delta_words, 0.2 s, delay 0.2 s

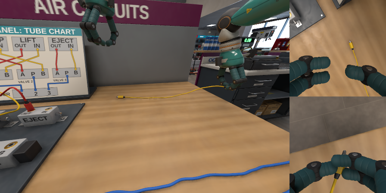R 344 141 370, 25 96 -12, -4 -11 -99, 0, tips 0 -9 130, 12 0 128, -12 13 131. L -136 -12 369, -9 100 0, 39 3 92, 20, tips 0 19 129, 12 -18 130, -12 -18 131. Base. Head 0 26. Camera 1058, 0 43 90, 100 0 0

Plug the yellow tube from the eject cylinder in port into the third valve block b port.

R left 6 away 2 tipaway 0t500506497i500499499m500487493 L right 0 close 1t500500500i500500500m500500500 B500499499
